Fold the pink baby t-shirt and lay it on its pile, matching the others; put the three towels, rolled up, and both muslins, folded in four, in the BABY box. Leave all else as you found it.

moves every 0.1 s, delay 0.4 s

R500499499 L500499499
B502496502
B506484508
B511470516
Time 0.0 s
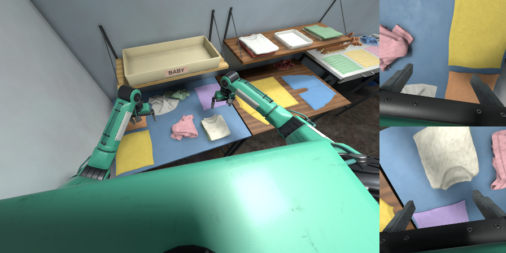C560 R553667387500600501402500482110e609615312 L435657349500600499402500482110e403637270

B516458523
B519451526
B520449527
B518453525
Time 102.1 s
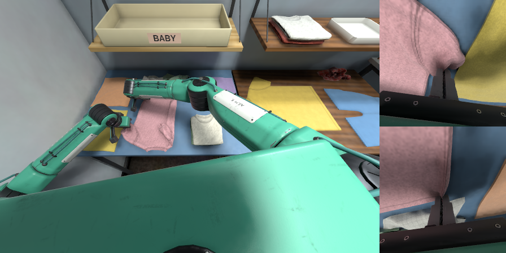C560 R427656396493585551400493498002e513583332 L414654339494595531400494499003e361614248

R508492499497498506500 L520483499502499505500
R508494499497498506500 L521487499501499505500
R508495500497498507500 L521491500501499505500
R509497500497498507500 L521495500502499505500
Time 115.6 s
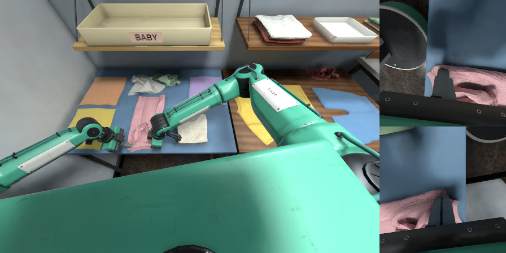C560 R453659317466594501499500400002e555581346 L421660312535594501500499600000e346590241

L500498500
hold
hold
hold
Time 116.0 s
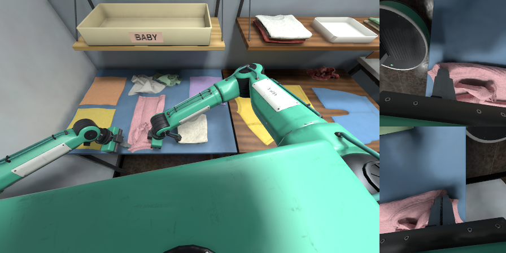C560 R453659317466594501499500400002e555581346 L422658311534594505499495600000e345588238

L501499499502500500536
L501500498504500500500
L501500497
L501500497502499500500
L501502499
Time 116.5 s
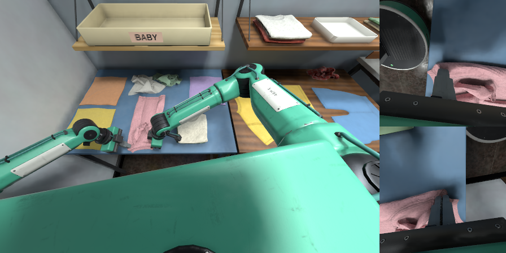C560 R453659317466594501499500400002e555581346 L422658311534594505499495600000e345588238

L501504500
L501506500
L501507499
L501505499
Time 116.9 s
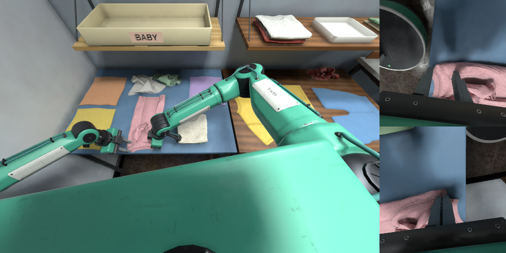C560 R453659317466594501499500400002e555581346 L422658310534593509499490600036e344587236

hold
hold
L501502499500500500492
hold
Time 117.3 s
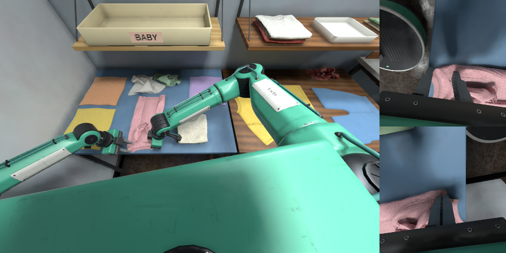C560 R453659317466594501499500400002e555581346 L422661311534593510498490599036e344588236

L501502500501500500492
L501502500501500500492
hold
L501502499500500500492
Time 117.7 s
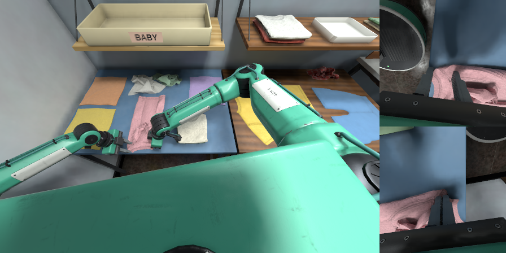C560 R453659317466594501499500400002e555581346 L422661310534593509498491600028e344588236

hold
L501502499499500501494
hold
L501503499500500500497
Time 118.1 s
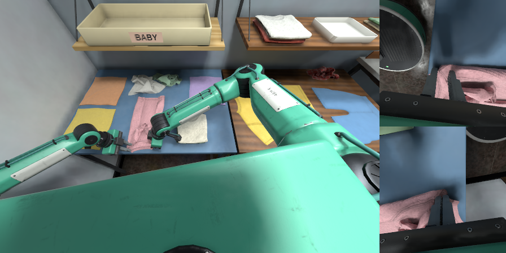C560 R453659317466594501499500400002e555581346 L421661311535593511498489599014e344588236

hold
hold
hold
L501502499499500500497
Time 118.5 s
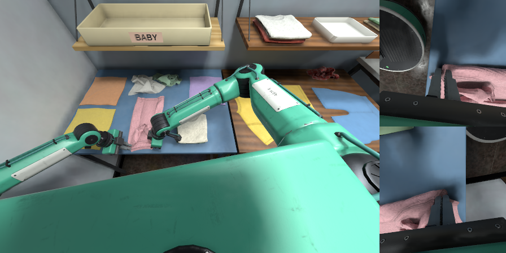C560 R453659317466594501499500400002e555581346 L422661311534593510498490599004e344588236

hold
hold
hold
hold
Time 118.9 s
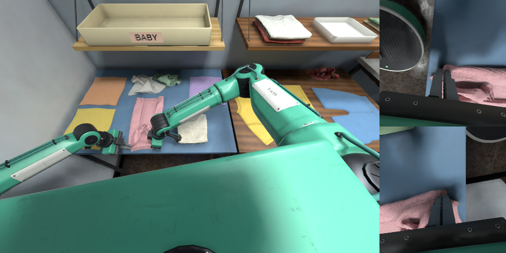C560 R453659317466594501499500400002e555581346 L421661311534593511498489599003e344588236

hold
R501490503506501500500 L501489504504500501500
R501477509513502500500e493482504 L500477509509499501500
R500471512514502500500e492477505 L500471512510498500500
R500472511512502500500e493480504 L501472512508499499500
R501475513509502500500e496482503 L501475513506499500500
R501478514507501500500 L500478514504499501500
